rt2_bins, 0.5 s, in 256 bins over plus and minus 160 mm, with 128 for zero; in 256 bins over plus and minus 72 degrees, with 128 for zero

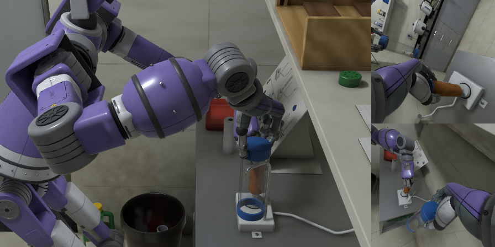R 460 -375 355, 1 -1 -100, 74 68 0, 51, tips 16 14 125, 24 80 125, 6 80 125, -11 43 56. L 506 -137 174, 44 -13 -89, 30 95 0, 33, tips 15 -23 124, 24 -71 125, 6 -71 125, -10 -41 58. Base. Camera 314 -1234 890, 1 87 -49, 100 -1 0

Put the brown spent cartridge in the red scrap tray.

0 128 128 128 128 128 128 158 128 128 128 128 128 128 128 128 128 128 128 128 127 128 132 128 128 128 206 128 128 128 128 128 128 128 128 128 128 127 127 128 128 128
